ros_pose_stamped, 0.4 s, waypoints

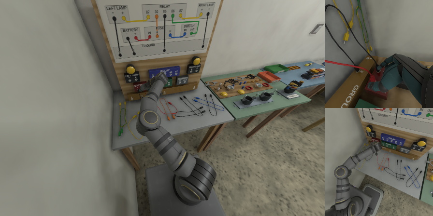R 676 96 145, 62 -5 -78, 8 100 0, 28, tips 13 12 104, 13 68 105, 5 37 59. Base. Head -15 48. Camera 16 139 669, 65 -17 -74, -26 -97 0
pose: {position: {x: 0.6762, y: 0.0961, z: 0.1450}, orientation: {x: 0.039, y: 0.943, z: -0.011, w: 0.332}}
gripper: {position: 0.0279}
thumb: {thumb_x: 0.0131, thumb_y: 0.0120, thumb_z: 0.1040}
index: {index_x: 0.0132, index_y: 0.0676, index_z: 0.1051}
middle: {middle_x: 0.0051, middle_y: 0.0374, middle_z: 0.0590}
base: {forward: 0.0000, left: 0.0000, turn_left: 0.000}
head: {pan: -0.260, tilt: 0.839}

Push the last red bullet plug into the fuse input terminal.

pose: {position: {x: 0.6538, y: 0.0748, z: 0.1625}, orientation: {x: 0.180, y: 0.953, z: -0.045, w: 0.238}}
gripper: {position: 0.0308}
thumb: {thumb_x: 0.0131, thumb_y: 0.0098, thumb_z: 0.1040}
index: {index_x: 0.0133, index_y: 0.0689, index_z: 0.1049}
middle: {middle_x: 0.0056, middle_y: 0.0365, middle_z: 0.0615}
base: {forward: 0.0001, left: 0.0000, turn_left: 0.000}
head: {pan: -0.259, tilt: 0.839}
